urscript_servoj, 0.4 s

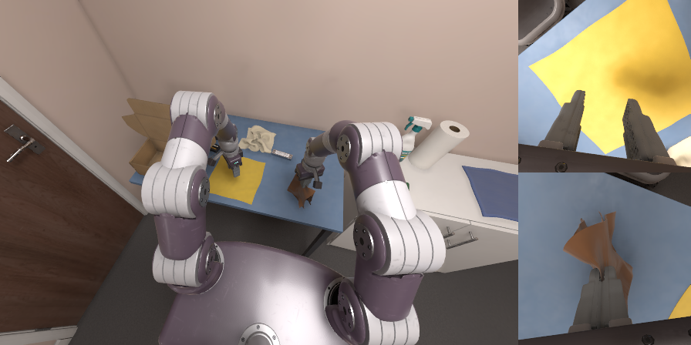R joints -17 34 31 80 1 35 -13, 472 -61 931, -1 0 -100, -49 87 1, 3. L joints 8 33 32 85 0 31 -54, 472 248 924, 0 0 -100, 71 70 0, 44. Torso joints 769. Base. Camera 13 18 1633, 55 14 -82, 24 -97 0
servoj([-0.2967, 0.5922, 0.5473, 1.3946, 0.0120, 0.6137, -0.2224]) # right
rq_move(246) # right
servoj([0.1432, 0.5694, 0.5551, 1.4748, 0.0023, 0.5379, -0.9343]) # left
rq_move(136) # left
set_torso([0.769])
set_base([0.000, 0.000, 0.0000])

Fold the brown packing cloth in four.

servoj([-0.2162, 0.5858, 0.5319, 1.3855, 0.0006, 0.6405, -0.6077]) # right
rq_move(249) # right
